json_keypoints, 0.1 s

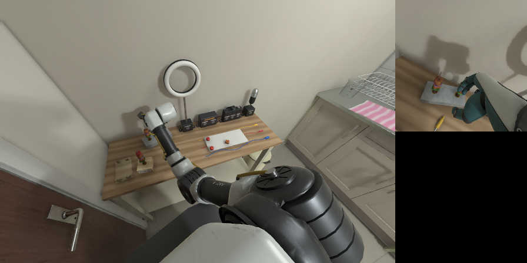R 610 -178 153, 9 19 -98, 95 -30 3, 38, tips 15 20 125, 23 74 126, 6 73 125, -10 41 65, -22 39 59. Base. Head -36 47. Camera 57 -49 697, 55 -40 -74, -59 -81 0
{"arm": {"points": [599.8, -201.0, 270.4, 582.4, -169.4, 152.3, 637.9, -186.6, 153.8], "thumb": [15.0, 20.3, 124.7], "index": [23.2, 73.8, 125.6], "middle": [6.1, 73.1, 125.4], "ring": [-9.9, 41.1, 65.2], "little": [-21.7, 39.2, 59.2]}, "base": [0.0, 0.0, 0.000], "head": [-0.626, 0.828]}

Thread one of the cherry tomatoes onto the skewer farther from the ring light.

{"arm": {"points": [563.6, -238.7, 258.0, 544.6, -211.2, 139.1, 600.8, -225.9, 140.9], "thumb": [14.9, 20.4, 124.7], "index": [23.2, 73.6, 125.5], "middle": [6.0, 73.8, 124.9], "ring": [-9.9, 40.7, 65.7], "little": [-21.4, 39.2, 58.9]}}
